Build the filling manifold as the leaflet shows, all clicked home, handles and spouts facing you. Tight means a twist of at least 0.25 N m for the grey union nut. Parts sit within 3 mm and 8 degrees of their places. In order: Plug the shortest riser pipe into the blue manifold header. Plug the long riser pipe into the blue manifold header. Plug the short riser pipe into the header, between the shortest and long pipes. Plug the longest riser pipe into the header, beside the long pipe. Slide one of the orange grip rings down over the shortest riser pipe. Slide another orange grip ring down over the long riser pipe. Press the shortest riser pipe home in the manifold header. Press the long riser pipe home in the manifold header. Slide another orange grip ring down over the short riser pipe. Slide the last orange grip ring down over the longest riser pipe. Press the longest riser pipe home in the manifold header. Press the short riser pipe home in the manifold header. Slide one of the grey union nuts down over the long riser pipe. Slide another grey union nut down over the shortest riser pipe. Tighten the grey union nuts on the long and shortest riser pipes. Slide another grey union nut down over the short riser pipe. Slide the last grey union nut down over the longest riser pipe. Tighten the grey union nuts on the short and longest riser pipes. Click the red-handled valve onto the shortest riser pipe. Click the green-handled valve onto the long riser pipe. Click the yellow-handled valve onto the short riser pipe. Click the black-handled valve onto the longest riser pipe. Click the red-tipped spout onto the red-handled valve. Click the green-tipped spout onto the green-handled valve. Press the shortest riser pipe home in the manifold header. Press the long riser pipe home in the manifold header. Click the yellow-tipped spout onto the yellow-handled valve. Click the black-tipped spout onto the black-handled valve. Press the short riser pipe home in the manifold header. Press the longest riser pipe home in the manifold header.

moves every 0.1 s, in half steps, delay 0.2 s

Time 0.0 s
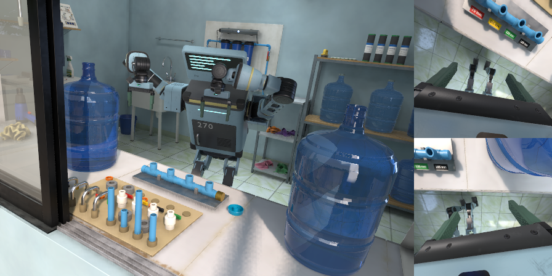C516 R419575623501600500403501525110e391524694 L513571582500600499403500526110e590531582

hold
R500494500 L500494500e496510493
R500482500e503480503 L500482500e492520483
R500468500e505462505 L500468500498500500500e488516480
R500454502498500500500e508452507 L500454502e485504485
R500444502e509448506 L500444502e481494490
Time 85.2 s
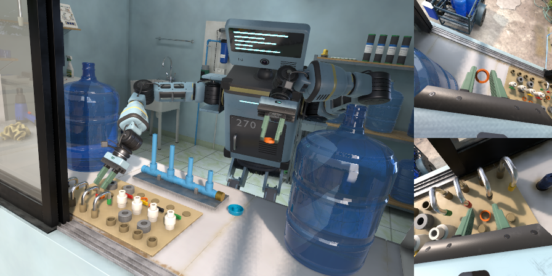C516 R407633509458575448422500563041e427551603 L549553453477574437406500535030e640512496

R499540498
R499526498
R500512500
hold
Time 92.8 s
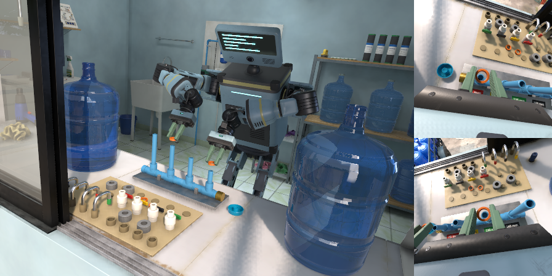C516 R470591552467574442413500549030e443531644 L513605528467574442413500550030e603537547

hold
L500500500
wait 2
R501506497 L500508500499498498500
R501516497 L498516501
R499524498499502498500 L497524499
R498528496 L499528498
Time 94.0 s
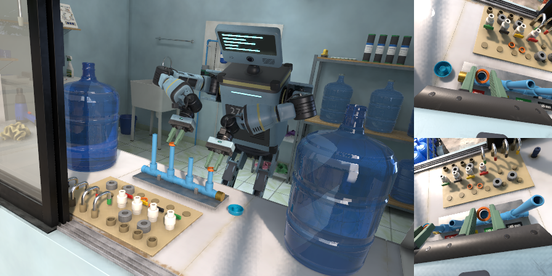C516 R470597552467575442413501550030e443535643 L512611527468574441413500549030e601541547

R499506498 L500506500
R500502500
hold
hold
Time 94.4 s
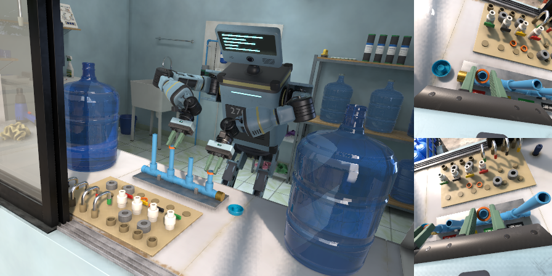C516 R470600552467575442413501550030e443537643 L512615527468574441413500549030e601544547

R500506500 L500506500
R500512500 L500514500
R500522500e501506497 L500526500e494510501
R500530500e502510495 L499534498501500502500e496514502
R500534500498498501500e504514494 L499534498
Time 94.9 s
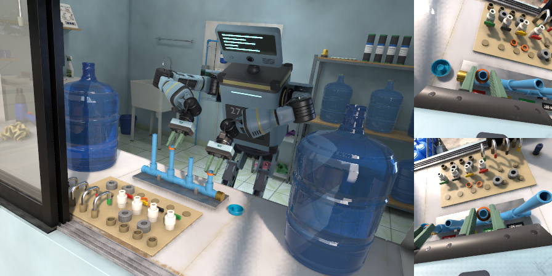C516 R470602552467574442413501550030e443538643 L512616528467574441413500549030e601545547

R500536500e504520494 L500532500
R500538500 L500524500
R499536498 L500512500
R499536498 L500504500
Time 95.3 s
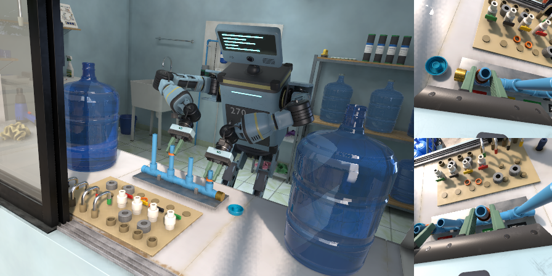C516 R470609552467574441413501549030e444541641 L512623528467574442413499549030e600548547

R499536498 L500502500
R498538501
R498536501
R500532500e505514493
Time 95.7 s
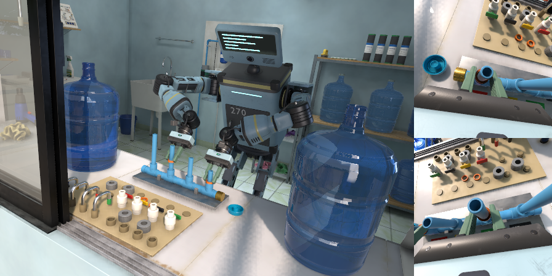C516 R470617552468574441413501549030e444546640 L512625527467574442413499549030e599549547

R502526499
R500518500
R499512498
hold
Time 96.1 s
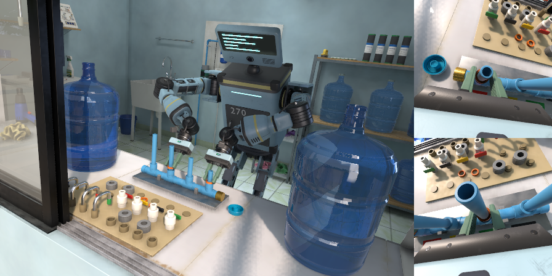C516 R470624552468574441413501549030e445550639 L512625528467574442413499549030e599550547

hold
hold
R497500499500500500514 L500502500502500499514
hold
hold
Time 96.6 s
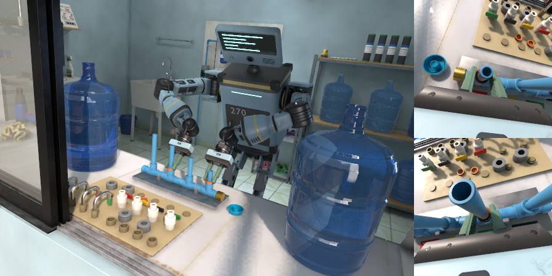C516 R470626552468574441413501549030e446551639 L512625528467574442413499549030e599549547

hold
R502494499 L500494500
R502486499 L499484498
R500478500 L499478498
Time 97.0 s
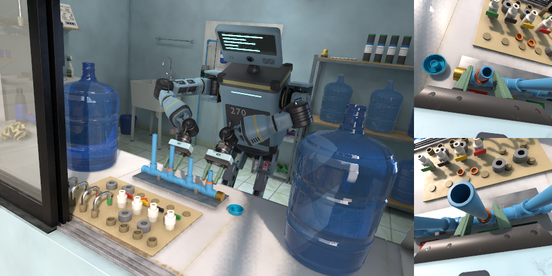C516 R470626551468574441413501549044e445551639 L512625527467575442413499549044e599549547

R498476501 L501478497
R499482498 L500484496499500498500
hold
hold
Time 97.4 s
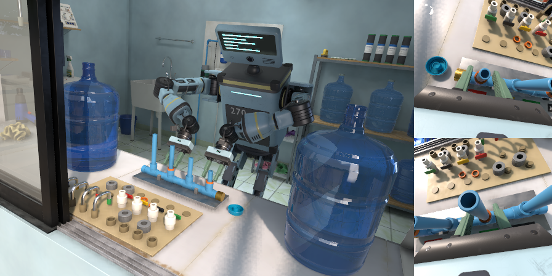C516 R470622551468574441413501549044e445549640 L512621527467575442413499549044e600547547

R500500500 L500500500
R500500500501500502460 L500500500500500500460
R500500500501500502460 L500500500500500500460
R500500500500500500460 L500500500500500500464
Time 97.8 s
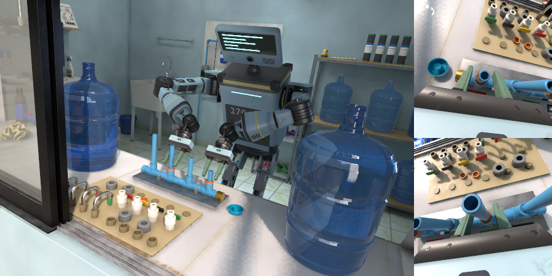C516 R470621551467574441413500549044e445549640 L512620527468575442413500549043e600547547

hold
hold
hold
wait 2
R500496500500502500500 L500496500498498501500
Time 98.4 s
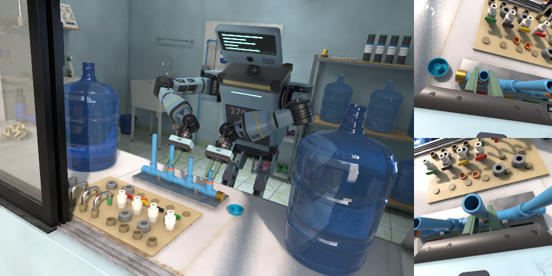C516 R470621551467574441413500549020e445548640 L512620527468575442413500549020e600547547

R500494500 L501492502
R500494500 L501492502
R500494500 L501490502
R500496500
R500502500 L501494502
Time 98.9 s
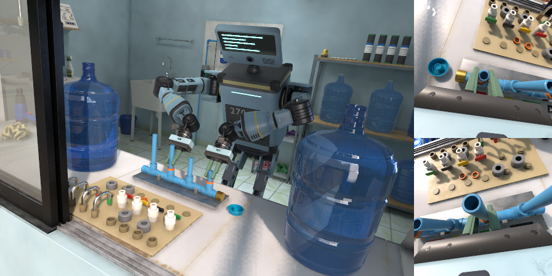C516 R470620551467574442413500550020e445548640 L512620527468575441413501548020e600547547

R500510500 L501500502
R500516500498500501500e503504496 L503506501
R500514500 L503512501497500504500
R499518498 L503516501
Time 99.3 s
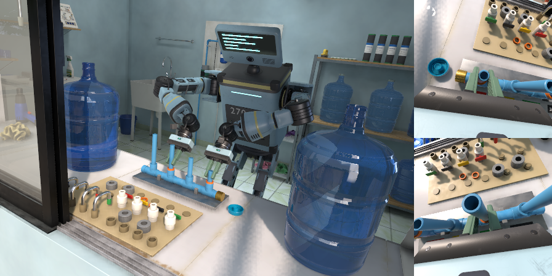C516 R470620551467574442413500550020e445549640 L512620527468575441412501548020e600547547

R499522498500500500500 L503520501
R497524499 L503522501e494506501
hold
hold
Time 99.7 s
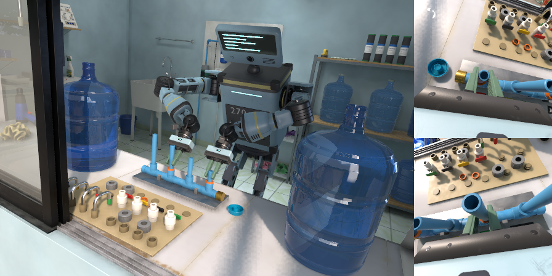C516 R470621551466573441413500550020e445548639 L512620527467573440412500548020e600548547

R499524498 L503524501
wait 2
R500518500 L503518501
R500512500504500498500 L503512501
R500508500 L503506501504500500500
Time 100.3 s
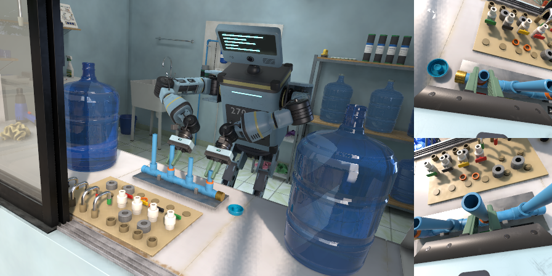C516 R470621551466572440413500550020e445549639 L512620527467573440412500548020e599547547

R500504500504500498524 L503502501504500498524
R500502500
L501500502504500500500
hold
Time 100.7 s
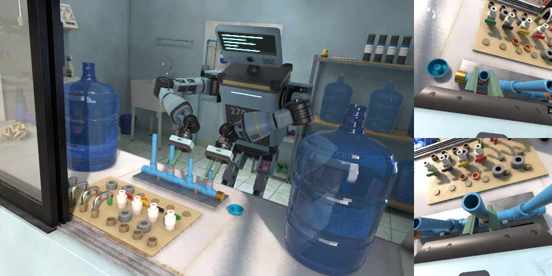C516 R470621551466573441413500550024e445549639 L512620527467573440412501548024e599547547

R501500502 L501500502
R505498509 L503500505
R509494518 L507496514
R518488531 L513490525
